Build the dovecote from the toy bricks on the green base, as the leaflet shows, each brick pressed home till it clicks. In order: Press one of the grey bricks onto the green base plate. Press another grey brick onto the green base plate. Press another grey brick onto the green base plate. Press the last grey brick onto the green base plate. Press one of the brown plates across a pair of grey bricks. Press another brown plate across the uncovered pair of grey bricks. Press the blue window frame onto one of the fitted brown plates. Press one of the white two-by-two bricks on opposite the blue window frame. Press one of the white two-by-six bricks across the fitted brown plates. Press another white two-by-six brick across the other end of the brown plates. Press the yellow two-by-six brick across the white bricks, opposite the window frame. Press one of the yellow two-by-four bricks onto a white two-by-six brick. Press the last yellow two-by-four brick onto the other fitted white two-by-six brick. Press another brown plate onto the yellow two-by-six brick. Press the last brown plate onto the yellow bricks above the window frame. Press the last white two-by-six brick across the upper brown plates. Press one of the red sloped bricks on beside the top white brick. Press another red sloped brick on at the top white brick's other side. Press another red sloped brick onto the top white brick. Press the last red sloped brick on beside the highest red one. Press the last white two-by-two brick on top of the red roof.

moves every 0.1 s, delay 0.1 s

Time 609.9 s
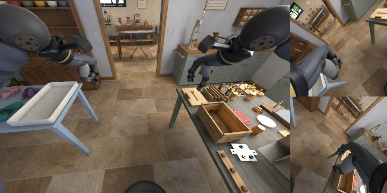C544 R552560330500600500486500599043t515518624i524576626m506576626r490540566l478539560e627528267 L449559330500600500486500401000t521456580i517452625m506456574r490460566l478461560e381551286 E500543

L501499499 B522499447
B524499441
R502501502 B525499437
B527499432
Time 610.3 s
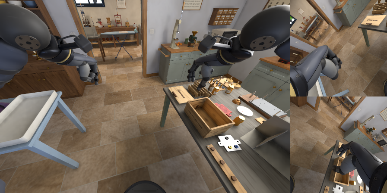C544 R552560330500600500486500599043t515518624i524576626m506576626r490540566l478539560e627528267 L450559330500600500486500401000t521456580i517452625m506456574r490460566l478461560e381551288 E500543

L501499500500501500500 B529498427
L502499499 B531498423
B532498421
B533498419
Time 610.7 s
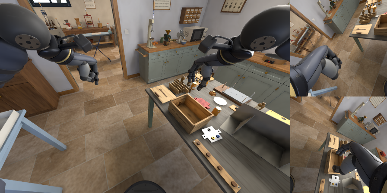C544 R552560330500600500486500599043t515518624i524576626m506576626r490540566l478539560e626528268 L450559330501600500485500401000t521456580i517452625m506456574r490460566l478461560e380551284 E500543

B534497416
R501500499500501500500 B535497415
B535497415
B534497416
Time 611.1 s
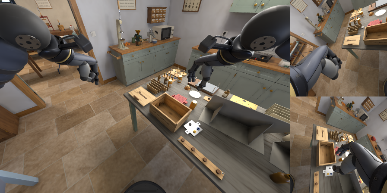C544 R552560330500600500486500599043t515518624i524576626m506576626r490540566l478539560e628528266 L450559330500600500485500401000t521456580i517452625m506456574r490460566l478461560e382551289 E500543

B534497415
B534497417
B534497418
B533497421
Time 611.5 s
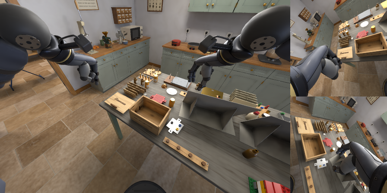C544 R552560330500600500487500599043t515518624i524576626m506576626r490540566l478539560e628528266 L450559330500600500485500401000t521456580i517452625m506456574r490460566l478461560e382551289 E500543

B531497424
B530498427
B528498431
B527498435
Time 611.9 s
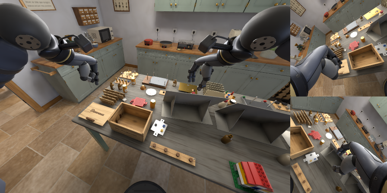C544 R552560330500600500487500599043t515518624i524576626m506576626r490540566l478539560e626528268 L450559330500600500485500401000t521456580i517452625m506456574r490460566l478461560e380551283 E500543

B525498439
R500500500 B523498445
L499500499 B520498451
R499499499 B517499457
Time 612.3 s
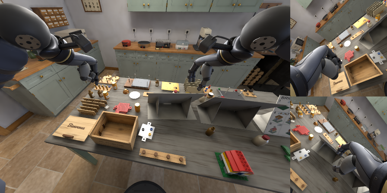C544 R552560330500600500487500599043t515518624i524576626m506576626r490540566l478539560e627528267 L450559330500600500485500401000t521456580i517452625m506456574r490460566l478461560e381551286 E500543

B515499463
B513499469
R499500499500499500500 B510499475
B507499482
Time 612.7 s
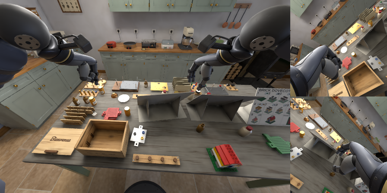C544 R552560330500600500486500599043t515518624i524576626m506576626r490540566l478539560e626528268 L450559330500600500485500401000t521456580i517452625m506456574r490460566l478461560e380551284 E500543

R499500500 L499500499500499500500 B504499489
hold
hold
hold
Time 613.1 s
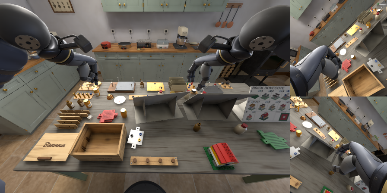C544 R552560330500600499486501599043t515518624i524576626m506576626r490540566l478539560e625528268 L449559330500600500486500401000t521456580i517452625m506456574r490460566l478461560e379551283 E500543

hold
hold
hold
hold
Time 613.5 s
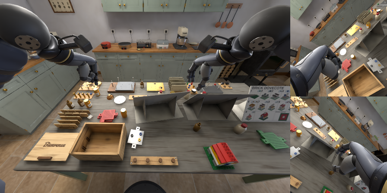C544 R552560331500600500486500599043t515518624i524576626m506576626r490540566l478539560e626528269 L449559330500600500486500401000t521456580i517452625m506456574r490460566l478461560e379551283 E500543

hold
B500500500
Lt499500504i499495501m500500501
Lt498503520i499479504m499498515
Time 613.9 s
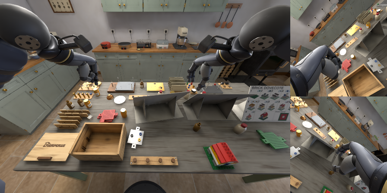C544 R552560331500600500486500599043t515518624i524576626m506576626r490540566l478539560e626528269 L449559330500600500486500401000t521456580i517452625m506456574r490460566l478461560e379551283 E500543

Lt496522540i501464504m498486537
Lt495545539i503453499m499455547l501500500
Lt496549522i506468497m501442533
Lt498536504i506478496m502459513l501500500
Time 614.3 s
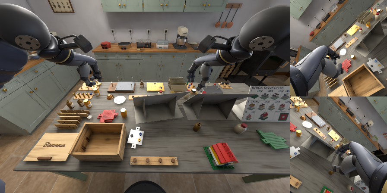C544 R552560331500600499486500599043t515518624i524576626m506576626r490540566l478539560e626528269 L449559330500600500486500401052t516486624i519409628m504429621r490460566l478461560e379551283 E500543

Lt499517498m502476501
Lt500507498
hold
hold
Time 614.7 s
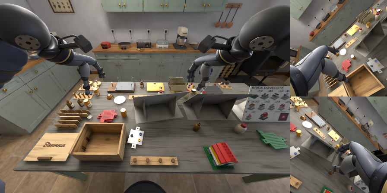C544 R552560331500600499486500599043t515518624i524576626m506576626r490540566l478539560e626528269 L449559330500600500486500401096t515511623i524395624m507395626r490460566l478461560e379551283 E500543

hold
hold
hold
L490513506500501501500t500492501i500506501m500504499
L480528512501503502500t500483501i500516501m500512499
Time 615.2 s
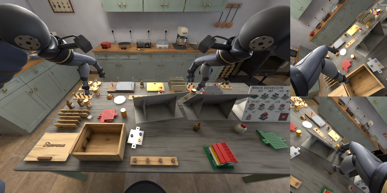C544 R552560331500600500486500599043t515518624i524576626m506576626r490540566l478539560e625528269 L448561331500600500485500401096t516510623i524396625m507394625r490460566l478461560e378552282 E500543

L472539516501504502500t499484501i500515501m500512500
L468544518502504503500t499486500i500512500m500513500
L466547520502504503500t500486500i500512500m500513500
L467547520502504503500t500488500i500512500m500512500
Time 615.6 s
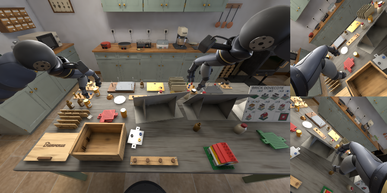C544 R552560331500600499486500599043t515518624i524576626m506576626r490540566l478539560e626528269 L435579338496600502479501402063t515491624i524415625m507411625r490460566l478461560e371561270 E500543

L467547520502505503500t500494500i500506500m500512500
L467547520502505504500t500497500i500505500m500505500
L467548520502504504500t500498500m500505500
L467548520502504503500t500497500m500501500
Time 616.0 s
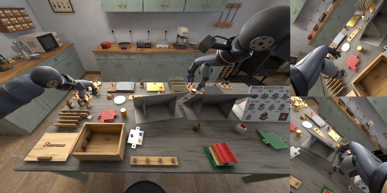C544 R552560331500600500486500599043t515518624i524576626m506576626r490540566l478539560e626528269 L421600347491599505473502404046t515483624i524423625m507421625r490460566l478461560e367566261 E500543

L467548519501504503500t501488498i499507499m500506499r500500498l501500498e498506492
L468548519501504503500t500497500i500502500m500502500r500499500l501500500e499507495
L468548520502505504500t500502500i500499500r500500501e501508500
L469549520502505504500l500500501
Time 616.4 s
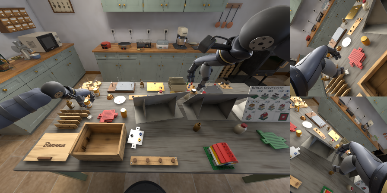C544 R552560331500600500486500599043t515518624i524576626m506576626r490540566l478539560e626528269 L408618354487599506467501406036t515477624i523427625m507425625r490460565l479461559e367568259 E500543

L469549520502504503500
L470550519501504503500
L470550518501504504500
L472550518501504504500
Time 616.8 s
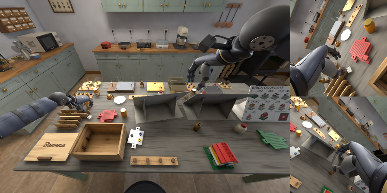C544 R552560331500600500486500599043t515518624i524576626m506576626r490540566l478539560e626528269 L392641363481598509460501408042t515482624i523425625m507425625r490460566l479461560e370575263 E500543

L475548517502504503500
L478545515502504503500
L486539510501503502500
L494531505
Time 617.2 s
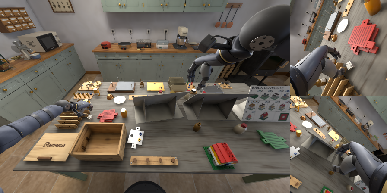C544 R552560331500600500486500599043t515518624i524576626m506576626r490540566l478539560e626528268 L383661369478597511455500411042t515482624i523425625m507425625r490460566l479461560e376584270 E500543

L499516502501501501500
hold
L501499500
L500500500
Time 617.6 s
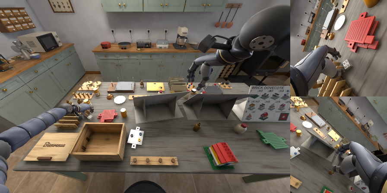C544 R552560331500600500486500599043t515518624i524576626m506576626r490540566l478539560e626528269 L382665370477597512454500411042t515482624i523425625m507425625r490460566l479461560e378587271 E500543

hold
hold
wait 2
L500510500
L500520500499499500500t500496500i500504500m500504500
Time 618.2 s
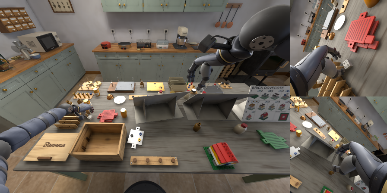C544 R552560331500600499486500599043t515518624i524576626m506576626r490540566l478539560e626528269 L382665370477596512454500411042t515482624i523425625m507425625r490460566l479461560e378588271 E500543

L500524500i500505500m500505500
L500521500t500496500i500505500
L500512500t500497500i500505500m500505500
L500504499t500497500i500505500m500505500
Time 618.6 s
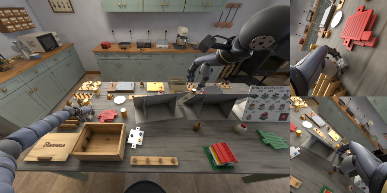C544 R552560330500600499486501599043t515518624i524576626m506576626r490540566l478539560e626528268 L382675369477597511455499411033t515478624i523430625m507430625r490460566l479461560e382592273 E500543

Li500505500m500505500
Lt500501500i500502500m499500500
Lt501488498i499505499m500505498r500500499l500500499
L500497500t502474493i499511497m499511496r500500497l501500497
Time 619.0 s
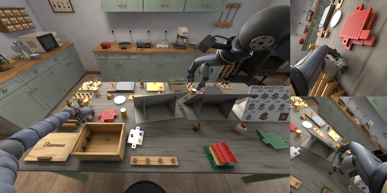C544 R552560331500600500486500599043t515518624i524576626m506576626r490540566l478539560e626528269 L382675370477597511455500411030t515478624i524433626m506433625r490460566l479461560e382592273 E500543

L501484500500499499500t504465487i498516494m499516493e492488498
L503468499r500500497l501499497e486479494
L508454495500498498500t503467487i498519494m500518493r500500497l501500497e481473488
L515446490499496497500i498519494l500500498
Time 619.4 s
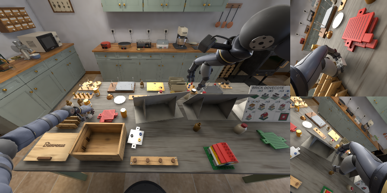C544 R552560331500600499486501599043t515518624i524576626m506576626r490540566l478539560e626528268 L383666369478597511456500410025t516474624i523433625m505434625r490460563l479461556e377585270 E500543

L521443486499495496500r500500497l500500498
L526443485499496496500
L528444484499496496500r500499497l500499498
L530445483499496496500
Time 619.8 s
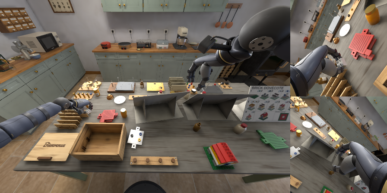C544 R552560331500600499486500599043t515518624i524576626m506576626r490540566l478539560e626528269 L391645364482598509461502408025t515474624i524434625m507434625r490460560l479461554e371577264 E500543

L531446481498495496500
L532446481498495496500t504466487r500499498l500499498
L533448481498496496500
L534448480498496496500
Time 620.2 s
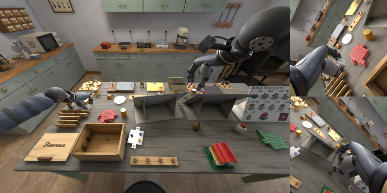C544 R552560331500600499486501599043t515518624i524576626m506576626r490540566l478539560e626528269 L406619355487599507468502405025t515474624i524434625m507434625r490459557l478459552e367568259 E500543

L534448480498496497500r499498499l500499500
L534449480498496497500e501488508
L535450479498496496500
L536449479498496496500
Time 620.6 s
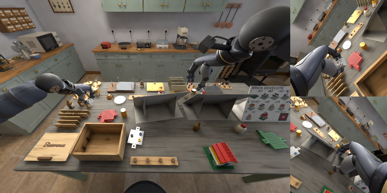C544 R552560331500600499486500599043t515518624i524576626m506576626r490540566l478539560e626528269 L419601348491599505474502404025t515474624i524434625m507434625r490457556l478458551e367565260 E500543

L537450479498496496500
L537450479498496497500
L537451479498496497500
L536452479497496497500
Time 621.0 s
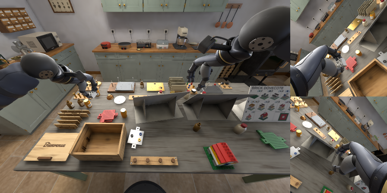C544 R552560331500600500486500599043t515518624i524576626m506576626r490540566l478539560e626528269 L434579339496600503481502402025t515474624i524434625m507434625r490457556l478458551e371561269 E500543

L533457481497496497500e520477531
L527465484498497497500
L516479491
Lt505466486m498518492
